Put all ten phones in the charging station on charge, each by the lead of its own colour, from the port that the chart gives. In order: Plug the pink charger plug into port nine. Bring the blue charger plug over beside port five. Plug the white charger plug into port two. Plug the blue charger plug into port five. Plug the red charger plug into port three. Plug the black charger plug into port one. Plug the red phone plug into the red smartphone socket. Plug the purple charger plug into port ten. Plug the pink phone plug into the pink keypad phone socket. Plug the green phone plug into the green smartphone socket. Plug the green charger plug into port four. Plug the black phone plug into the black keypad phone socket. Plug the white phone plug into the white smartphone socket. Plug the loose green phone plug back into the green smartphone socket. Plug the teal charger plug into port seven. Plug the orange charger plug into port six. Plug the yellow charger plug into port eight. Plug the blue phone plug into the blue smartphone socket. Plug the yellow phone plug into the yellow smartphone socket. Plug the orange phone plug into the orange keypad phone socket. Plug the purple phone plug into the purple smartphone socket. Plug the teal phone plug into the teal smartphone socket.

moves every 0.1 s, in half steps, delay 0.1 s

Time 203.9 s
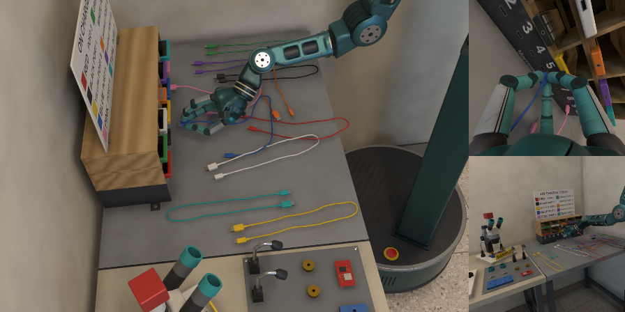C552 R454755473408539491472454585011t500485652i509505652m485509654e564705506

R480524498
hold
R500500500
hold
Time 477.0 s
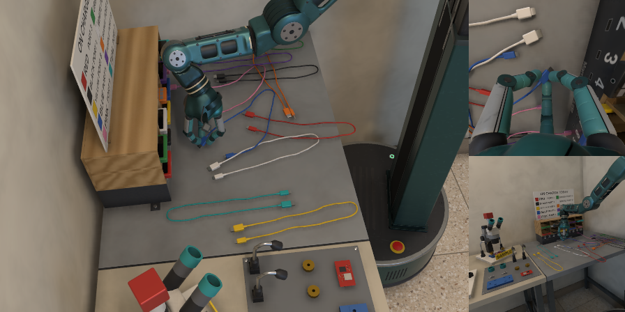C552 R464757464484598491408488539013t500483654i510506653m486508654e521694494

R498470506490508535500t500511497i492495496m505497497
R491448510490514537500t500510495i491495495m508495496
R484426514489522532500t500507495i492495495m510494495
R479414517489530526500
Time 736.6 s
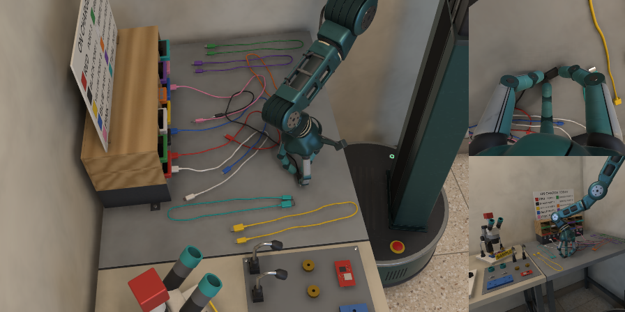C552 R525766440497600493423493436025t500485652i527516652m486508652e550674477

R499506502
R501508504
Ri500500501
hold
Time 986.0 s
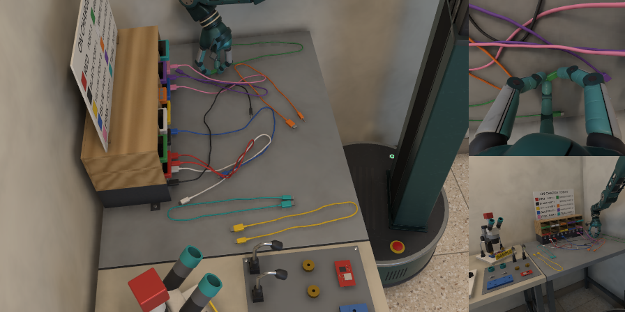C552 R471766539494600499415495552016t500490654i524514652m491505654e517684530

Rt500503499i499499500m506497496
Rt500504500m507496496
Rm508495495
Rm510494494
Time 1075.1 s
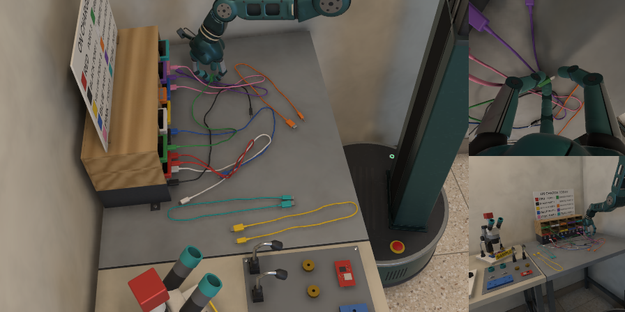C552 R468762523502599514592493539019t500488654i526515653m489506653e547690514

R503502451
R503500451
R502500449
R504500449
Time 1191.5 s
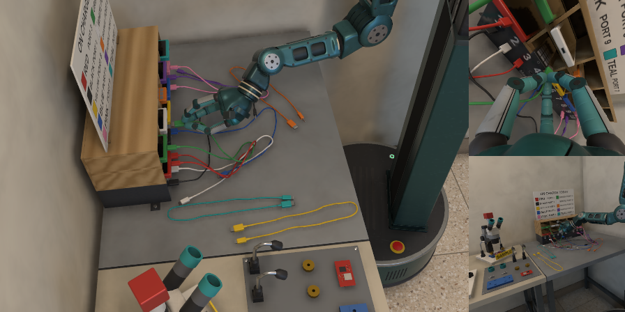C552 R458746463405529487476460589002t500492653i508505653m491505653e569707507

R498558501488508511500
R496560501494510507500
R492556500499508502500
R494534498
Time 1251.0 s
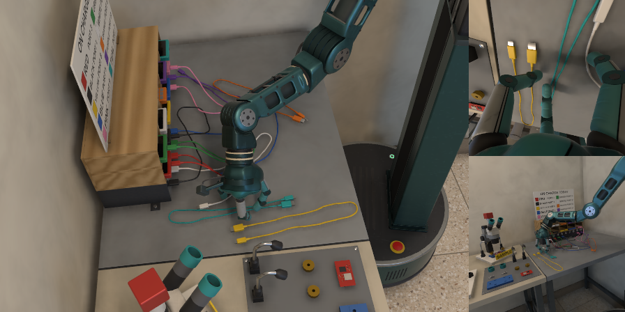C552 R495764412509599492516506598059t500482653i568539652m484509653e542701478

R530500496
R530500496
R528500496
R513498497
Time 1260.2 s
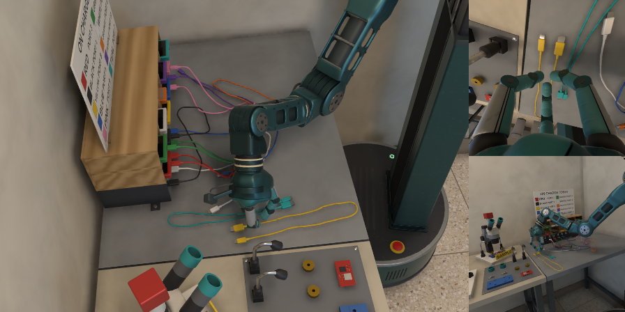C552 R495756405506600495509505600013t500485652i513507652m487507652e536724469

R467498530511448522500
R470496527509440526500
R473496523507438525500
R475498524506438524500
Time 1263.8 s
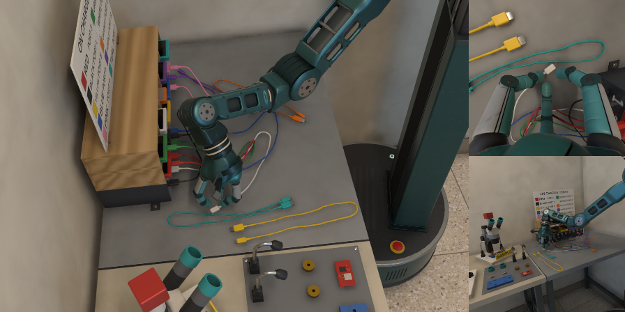C552 R475763417492599493419498558020t500485652i522513652m487507652e521711470

R497520497507500481500
R500514500505500489500
R502512501
R500508500
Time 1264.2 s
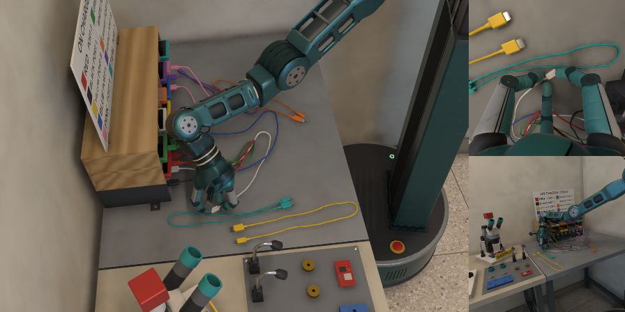C552 R475765417499600496419502558020t500485652i522513652m487507652e516702467

R501508502
R501508502501500498500
Ri501501501
Ri502501502
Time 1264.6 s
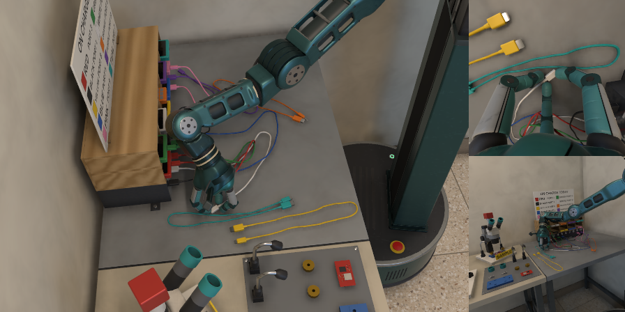C552 R475766417499600495419502558019t500485652i522513652m487507652e515701467

Ri501501502
hold
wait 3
Ri499500500
hold
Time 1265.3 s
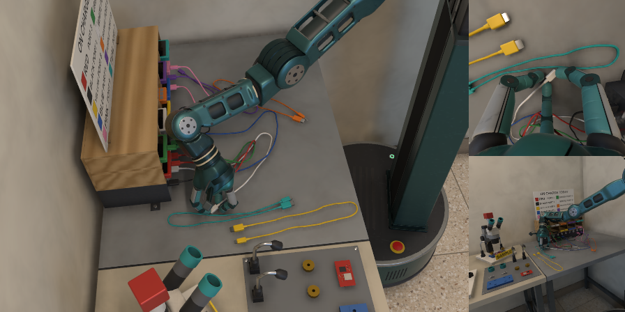C552 R475766417499600495419502558020t500485652i522513653m487507652e515701467

R504502501499500502500i500500499
R503492503498500506500
R505486504498500508500i500500499
hold
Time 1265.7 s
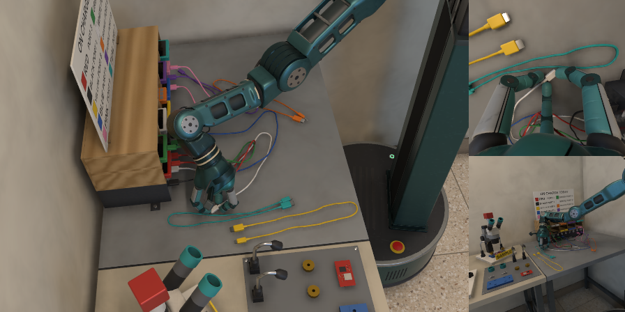C552 R475765417496600494419500558020t500485652i522513652m487507652e518707468

Ri500500501
Ri500500501
hold
R500498500e499508502
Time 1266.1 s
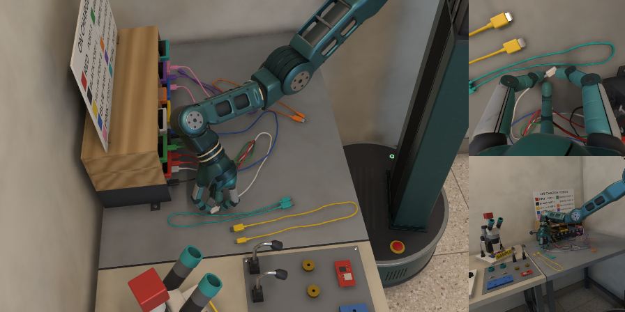C552 R475764418495600494419499558020t500485652i522513653m487507652e518707469

Re500516500
R500498500e500522500
Re498524499
Re498528499
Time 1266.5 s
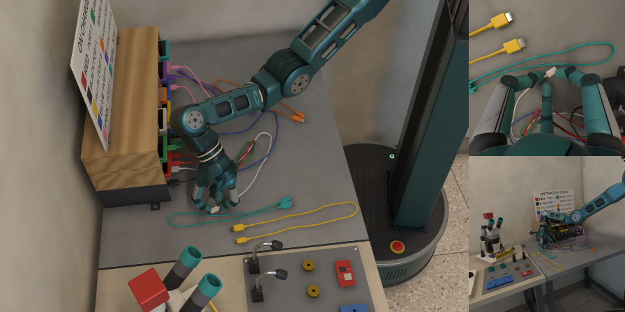C552 R475764418495600494419499558020t500485652i522513653m487507652e518712469

Re498528499
R500500500e498524499
Re498518499
hold
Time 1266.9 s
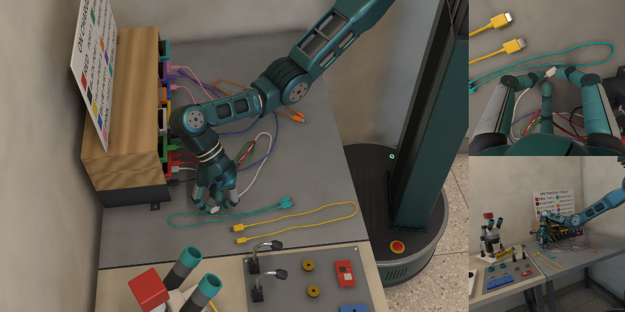C552 R475764418495600494419499558020t500485652i522513653m487507652e518717468

hold
hold
hold
hold
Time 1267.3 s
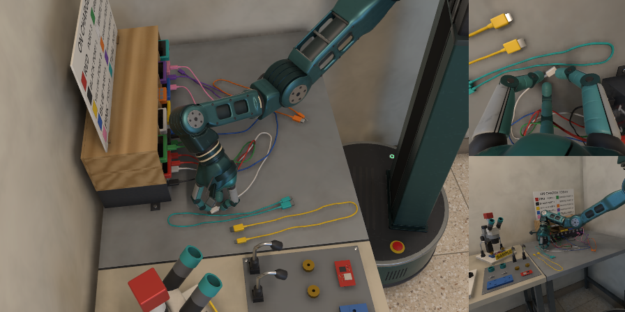C552 R475764418495600494419499558020t500485652i522513653m487507652e518717468

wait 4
R500504500498502499500
R498508499501504498500
R496510499505504491500
R497508497506502485500
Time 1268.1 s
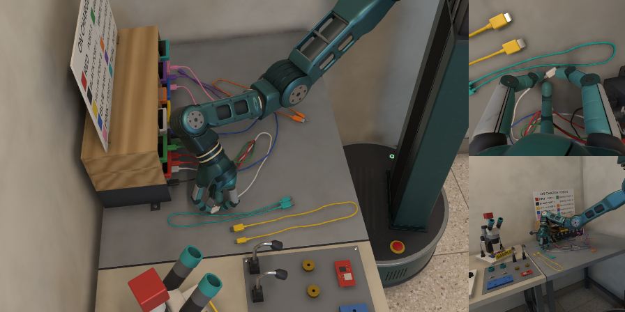C552 R475765418496600494420500559020t500485652i522513653m487507652e516715468

R498506499504500487500
R502508501i501501500
Ri502501501
R502508501i503502502
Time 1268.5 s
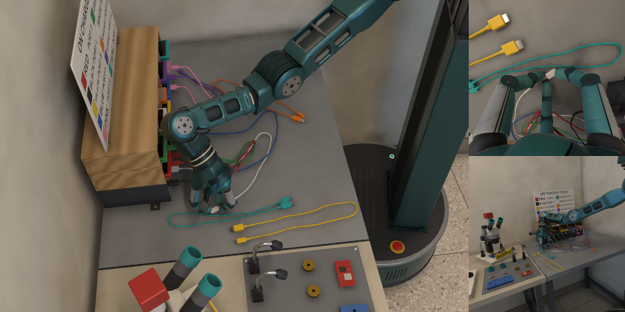C552 R475765417503600496420505560019t500485652i521512652m487507652e514709466

hold
Ri502501502
hold
hold
Ri503502502
hold
Ri504502502
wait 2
R504502501499500502500i505503502
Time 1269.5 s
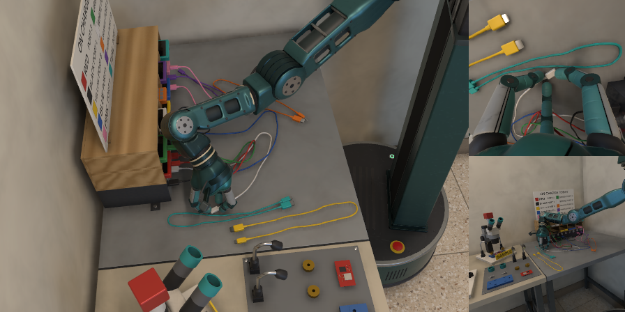C552 R475765417503600496420504560019t500485652i521512652m487507652e514709466

R504498501498500506500
R502498501i504502502
R498498499i500500501
R496502499501500496500i497498499
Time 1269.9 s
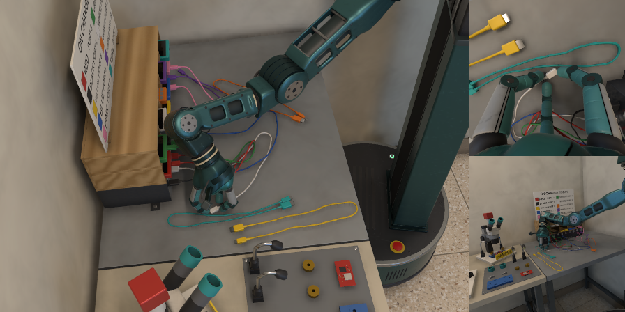C552 R475765417500600496420503560023t500485652i526515654m487507652e515712467

R498506499504500495500
R500506500i496498498
R501506498501500498500
hold
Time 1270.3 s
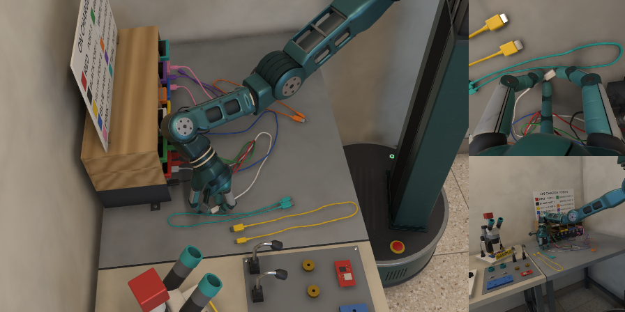C552 R474766417503600497420504560020t500485652i522513652m487507652e513708466

Ri497498499
hold
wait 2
Ri498499500
Ri498499501
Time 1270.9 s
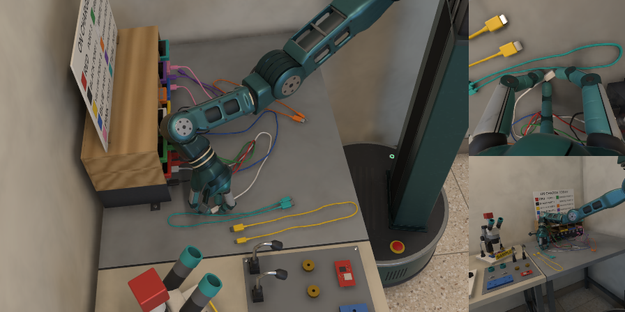C552 R474766417503600497420504560020t500485652i522513652m487507652e513708466

hold
hold
hold
R504498501499500504500i499499500
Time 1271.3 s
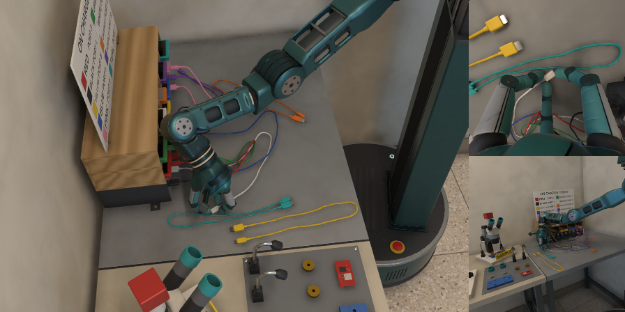C552 R474766417503600497420504560019t500485652i522512653m487507652e513708466

R505492504497500510500i499500499
R505488504i500500498
R505488504i501501499
R503492503
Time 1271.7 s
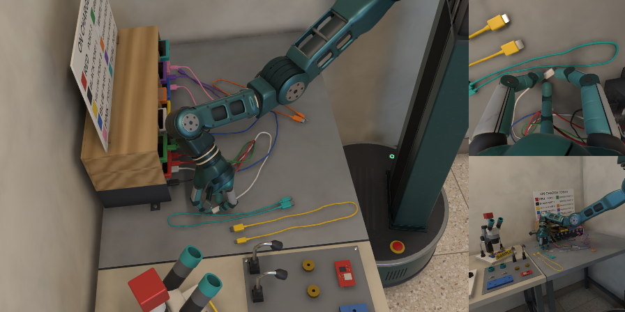C552 R475764417498600495420501560019t500485652i521512652m487507652e516714467

Ri501501501
R500500500
hold
hold
hold
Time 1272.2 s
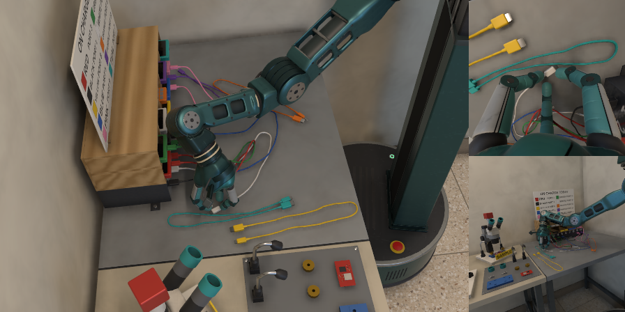C552 R475763418498600496420501560020t500485652i522513653m487507652e516714468

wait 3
R502504499
R505510497
R503512497502500494500
R500510500503500488500
R498506501503500490500
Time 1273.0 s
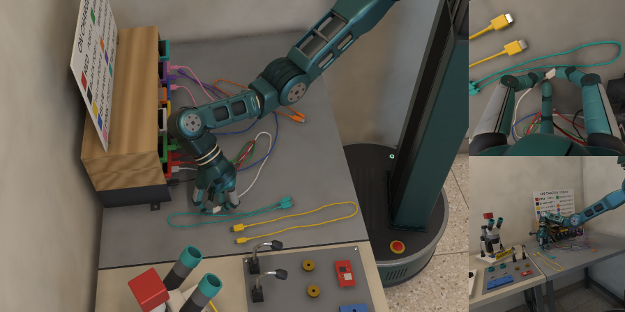C552 R476765417501600496420503560020t500485652i522513652m487507652e515711467

R501508502
hold
Ri501501501
Ri502501502
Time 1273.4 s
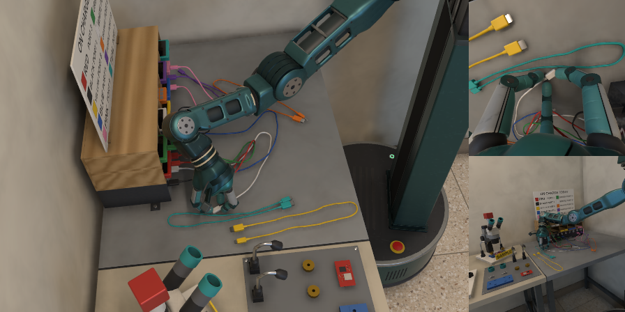C552 R476765417504600497420505560020t500485652i522513652m487507652e514710466

hold
hold
hold
hold
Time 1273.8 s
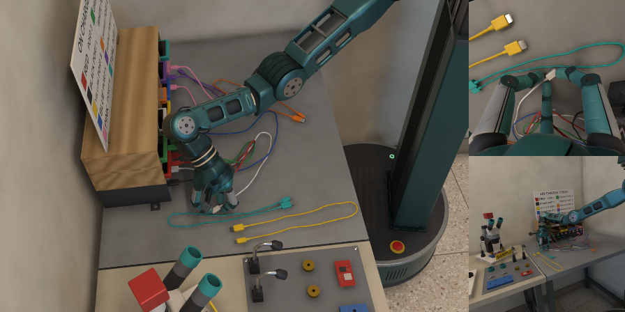C552 R476765417503600497420505560020t500485652i522513653m487507652e514710466

Ri500500501
hold
hold
R503510503499500502500i499500500
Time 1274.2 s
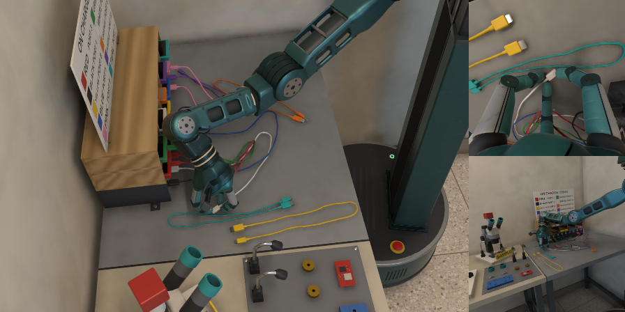C552 R476765417503600497420505560020t500485652i522513653m487507652e514710466

R503510503499500504500
R503508503499500504500
R503508503
R503508503502500499500
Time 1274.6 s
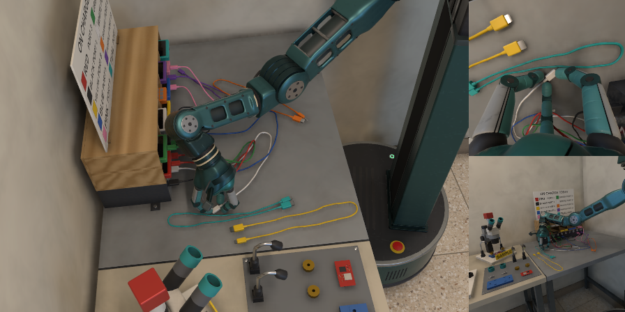C552 R476765417500600495420503560020t500485652i522513652m487507652e516714467

hold
hold
hold
hold
hold
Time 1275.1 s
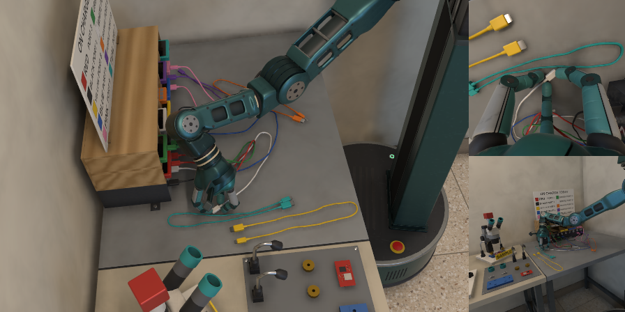C552 R476765417500600495420503560020t500485652i522513652m487507652e516713467

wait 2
Rt500506500m505497499
hold
Rt500505500m506497499
Rt500505500m506497499
Rt500506499
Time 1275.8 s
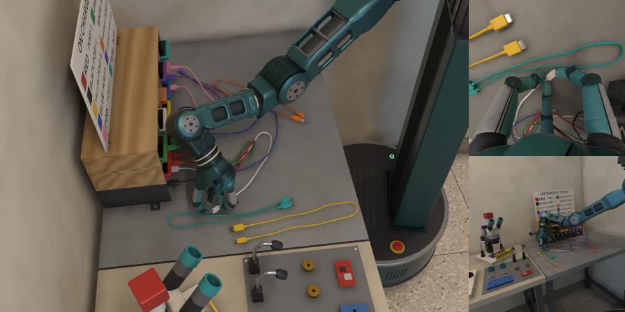C552 R476765417500600496420503560015t500490654i523513652m490506653e516713467

Rt500508498m507496498
Rt500509496m509495496
Rt500510494m510494494
Rt500509494m510494494
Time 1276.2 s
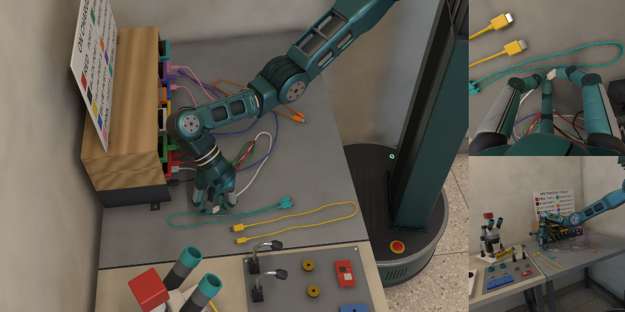C552 R476765417500600496420503560014t500491654i523513653m491505654e516714467

hold
hold
hold
Rt500494499i499500500m497502500
Rm496503500
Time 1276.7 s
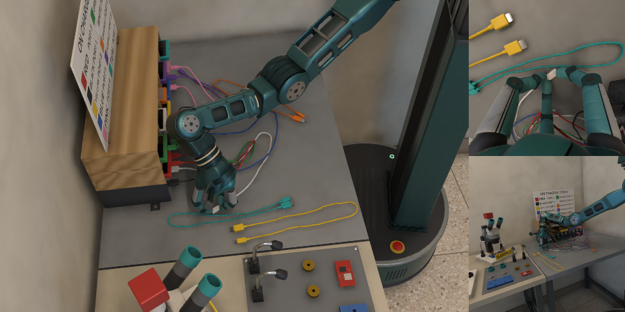C552 R476765417500600496420503560014t500490652i523513652m491505653e516714467

Rt500494499m495503500
Rt500495500
Rt500499501i501500501m501500500
Rt500501501m503499500
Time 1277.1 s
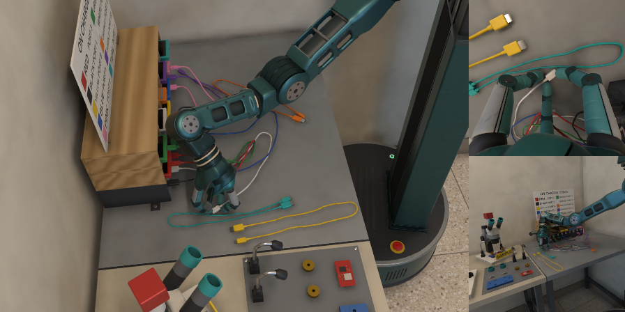C552 R476766417500600496420503560022t500483652i522513652m487508653e516713467

Rt500502501
hold
hold
hold
R502508501499500502500
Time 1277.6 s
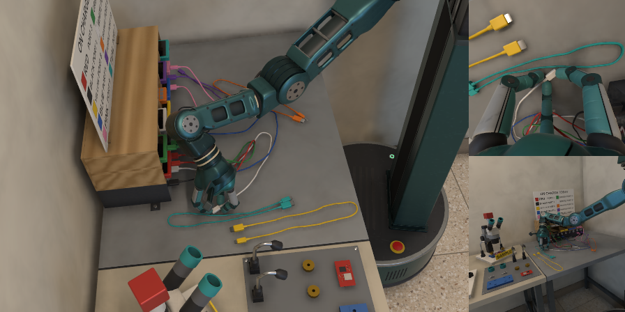C552 R476766417500600496420503560019t500485653i522513652m489506653e516713467

R502508501496500505500
R503508503498500506500
Rm502499500
Rm501499500
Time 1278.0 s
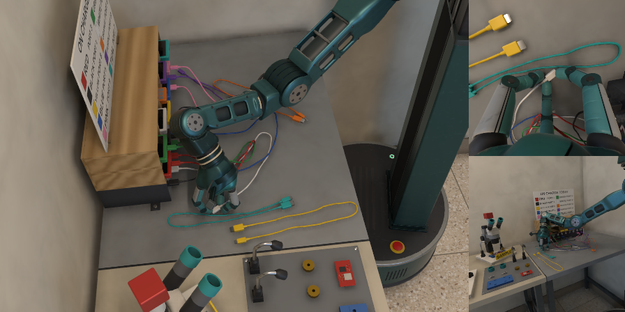C552 R476766417496600494420501560018t500485653i522513652m489506653e518717468

R502508501501500498500
hold
Rm501499500
hold
Rm502499499
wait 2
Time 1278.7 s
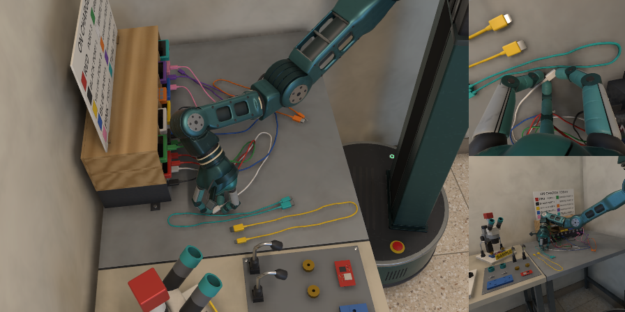C552 R476766417496600494420501560018t500485653i522513652m490506653e518717468

R502508501505500504500m502499499
R502508501510500507500
R502508501510500507500m501499499
hold
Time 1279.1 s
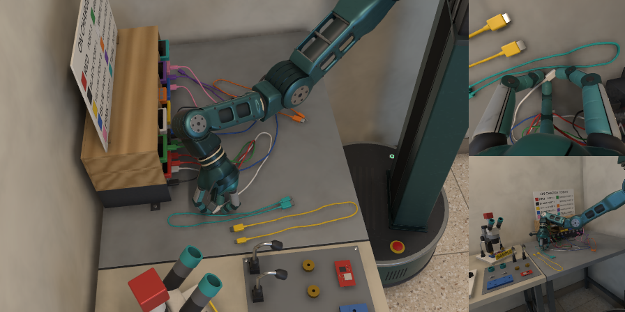C552 R476766417492600498420495560017t500485653i522513652m490506653e519718467

Rm500500499
hold
hold
Rm500500501
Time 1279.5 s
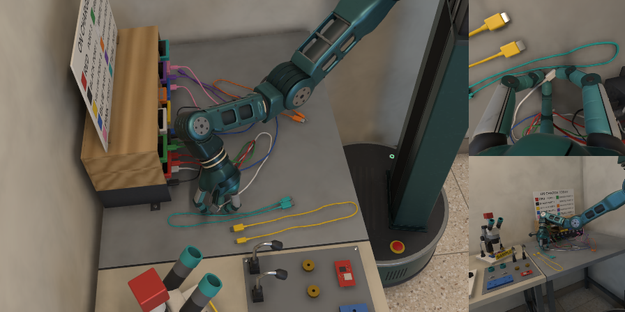C552 R476766417491600498420494559018t500486653i522513652m490506652e519718467

hold
Rt500501500m502499501
Rm501499501
Rt500506500m506497498
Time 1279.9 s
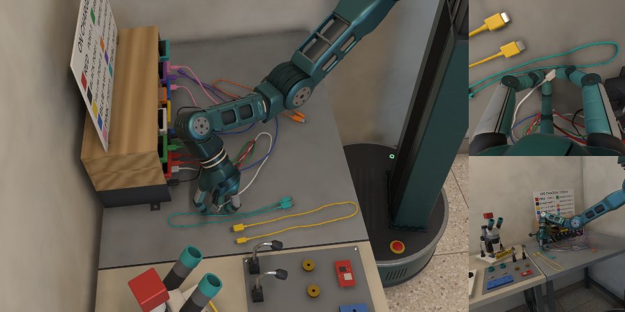C552 R476766417492600499420494559017t500486653i522513652m490506654e519718467

R502508501m509495496
Rt500505499m510494494
Rt500507498
Rt500509497
